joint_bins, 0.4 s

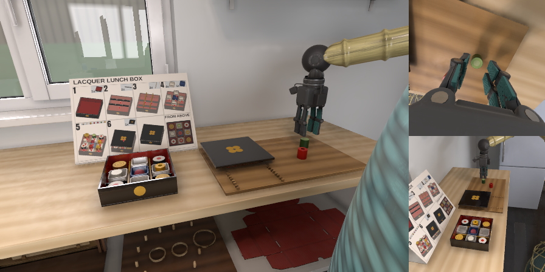R joints 120 43 60 104 -71 -77 44, 739 -202 81, 0 0 -100, 14 -99 0, 40. Torso joints 527. Base. Camera 29 233 356, 93 -10 -36, -11 -99 -3

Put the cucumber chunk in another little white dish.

124 127 124 128 124 135 129 91 128 128 128 128
